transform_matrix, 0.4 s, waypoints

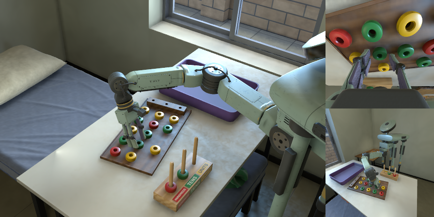R 632 371 43, -32 -14 -94, 40 -92 0, 50. Base. Camera -376 884 1065, 67 -42 -61, -51 -86 2
matrix: 0.861 0.399 -0.317 0.632 0.374 -0.917 -0.138 0.371 -0.346 0.000 -0.938 0.043; gripper: 0.050
base: 0.000 0.000 0.000

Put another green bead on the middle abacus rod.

matrix: 0.861 0.398 -0.315 0.632 0.374 -0.917 -0.136 0.371 -0.344 0.000 -0.939 0.033
